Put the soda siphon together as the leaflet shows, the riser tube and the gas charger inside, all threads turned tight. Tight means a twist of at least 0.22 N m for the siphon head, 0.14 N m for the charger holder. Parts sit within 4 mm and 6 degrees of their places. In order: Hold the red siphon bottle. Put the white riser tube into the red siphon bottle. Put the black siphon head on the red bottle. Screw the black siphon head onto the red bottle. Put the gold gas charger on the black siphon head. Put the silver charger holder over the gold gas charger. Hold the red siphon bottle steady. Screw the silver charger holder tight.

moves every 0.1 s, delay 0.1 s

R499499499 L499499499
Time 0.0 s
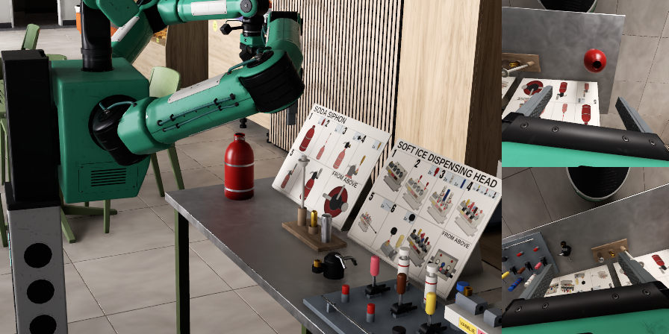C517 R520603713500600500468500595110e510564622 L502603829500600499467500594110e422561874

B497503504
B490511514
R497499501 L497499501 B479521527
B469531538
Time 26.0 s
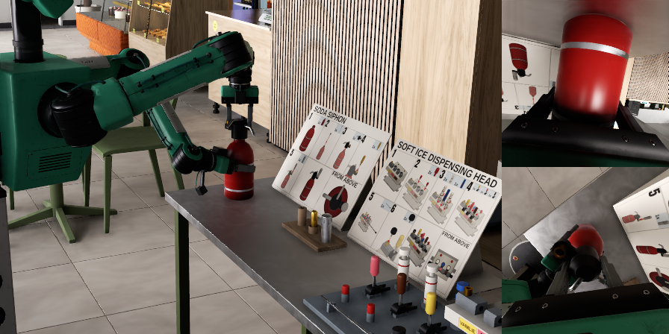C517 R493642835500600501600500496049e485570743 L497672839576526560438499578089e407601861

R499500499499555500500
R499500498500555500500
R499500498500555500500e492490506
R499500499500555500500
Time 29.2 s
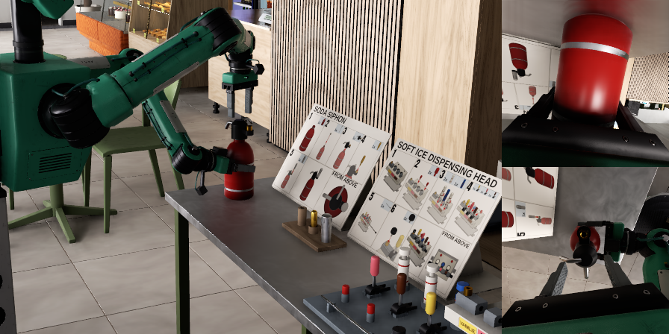C517 R493630835500600500441500419064e479557744 L497672839576526560438500578089e407601862

R499499499500443500500
R498499499500443500500
R498500500500443500500e505512501
R498499500500443500500
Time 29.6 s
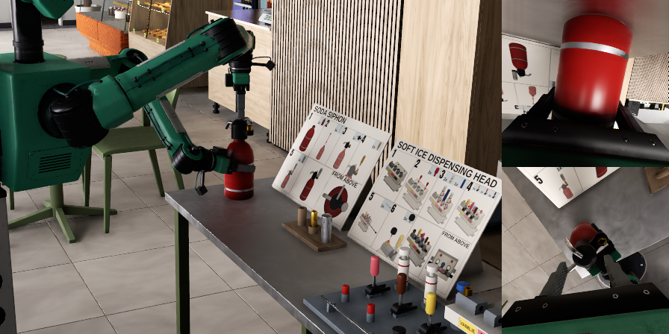C517 R494630835500600500510500400064e482563743 L497672839576526560438500578089e407601862

R498499500500444500500
R499499500500444500500
R499499499500443500500
R499500499501443500500
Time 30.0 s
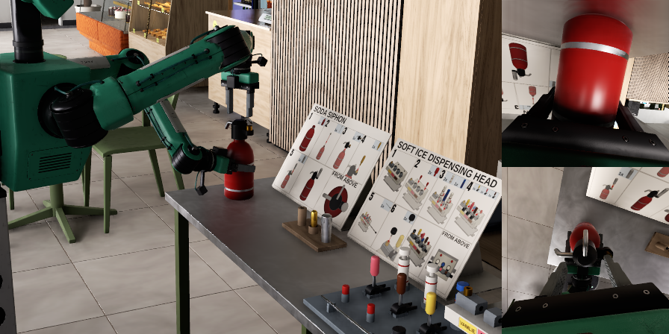C517 R493630835500600499586500448064e485567742 L497672839576526560438500578089e407601862

R499499499500443500500e503510501
R499499500500443500500
R498499501500443500500
R498499500500443501500
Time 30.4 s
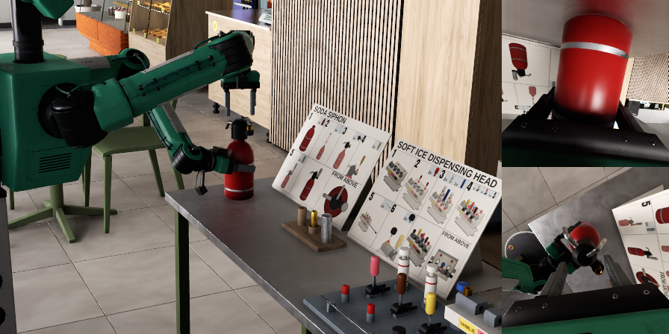C517 R494630835500600500596500529064e486571742 L497672839576526560438500578089e407601862

R498499499500443500500
R499499499500445500500e501507503
R499499499500455500500
R498502500500467500500
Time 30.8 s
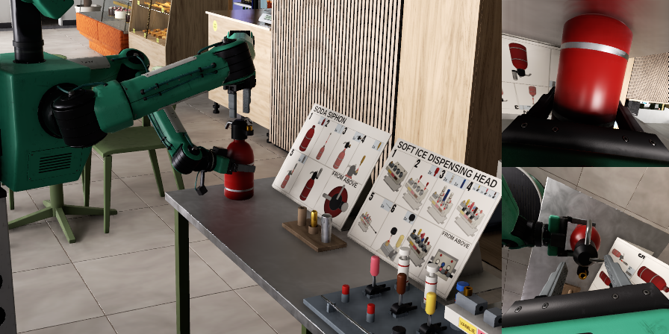C517 R493630835500600500553500585064e488575741 L497672839576526560438499578089e407601862

R498517500500482500500
R499530499
R499528499
R499518499500500500500
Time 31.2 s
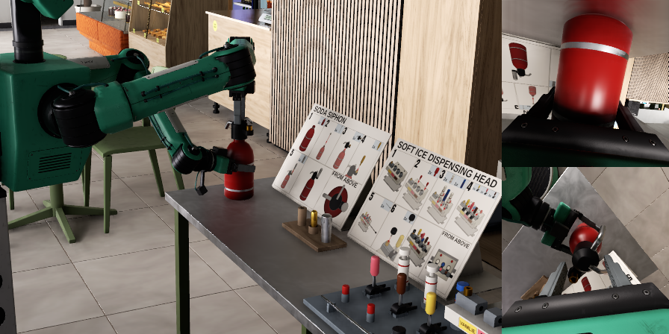C517 R493635835500600500515500599064e489579741 L497672839576526560438500578089e407601862

R498507500
hold
hold
R499499499500500500460
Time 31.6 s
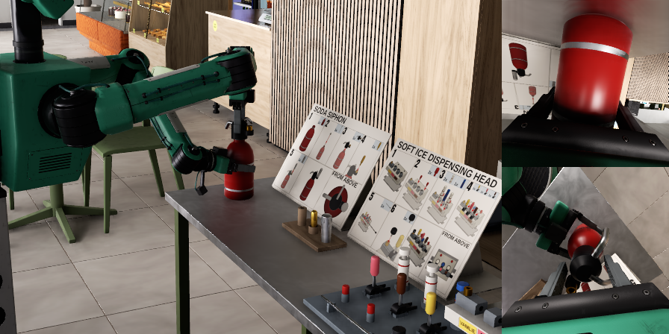C517 R493642835500600500515500599064e489581742 L497672839576526560438500578089e407601862

R499499499500500500460
R499499499500500500460
R499499499500500500490
R499499499500504500490
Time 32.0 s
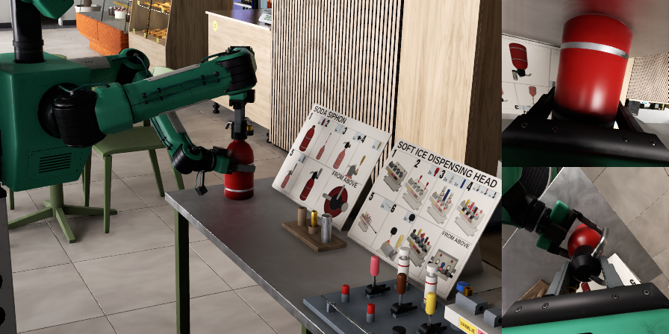C517 R493642835500600500515500599049e490581742 L497672839576526560438499578089e407601862

R499499499500523500490
R499500499500543500500
R499500499500553499500e497494504
R499500499500555499500
